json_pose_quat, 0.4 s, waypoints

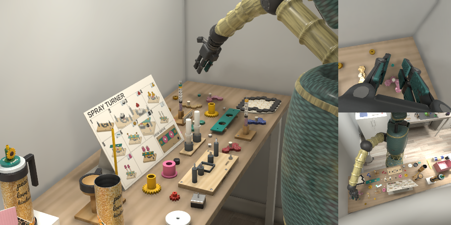R 1064 -292 165, 56 -1 -83, -2 -100 0, 32. Base. Camera -673 1050 926, 76 -50 -41, -56 -83 -3
{"arm": {"position": [1.064, -0.292, 0.165], "rotation": [0.001, 0.956, -0.008, 0.293], "gripper": 0.032}, "base": [0.000, 0.000, 0.000]}

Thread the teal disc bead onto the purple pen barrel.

{"arm": {"position": [1.103, -0.302, 0.065], "rotation": [0.011, 0.954, -0.033, 0.298]}, "base": [0.000, 0.000, 0.001]}
